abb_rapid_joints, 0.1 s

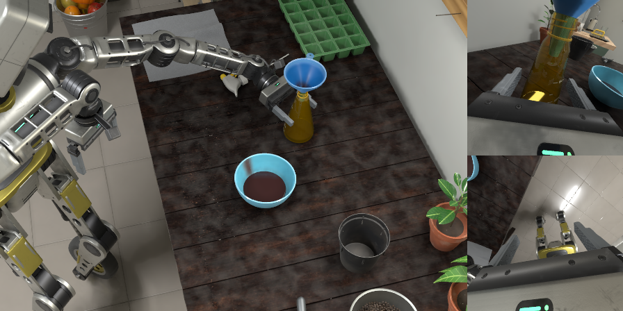R joints 131 13 -90 90 -50 98 -101, 341 6 383, 0 0 -100, 0 -100 0, 110. L joints 56 58 -81 27 18 50 -113, 594 580 95, 95 -26 -19, -26 -96 1, 90. Torso joints 413. Camera 1106 -677 1638, -31 52 -79, 86 51 0
T_ROB_R: MoveAbsJ [130.5,13.0,-90.5,89.6,-50.3,98.2,-100.6], vmax, fine, tool0;
T_ROB_R: g_MoveTo 110.0;
T_ROB_L: MoveAbsJ [55.8,58.5,-81.5,26.8,18.2,50.2,-113.1], vmax, fine, tool0;
T_ROB_L: g_MoveTo 90.1;
Set_torso [412.9];

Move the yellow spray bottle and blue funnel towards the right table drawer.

T_ROB_L: MoveAbsJ [56.3,57.0,-81.7,24.5,17.8,50.8,-112.7], vmax, fine, tool0;
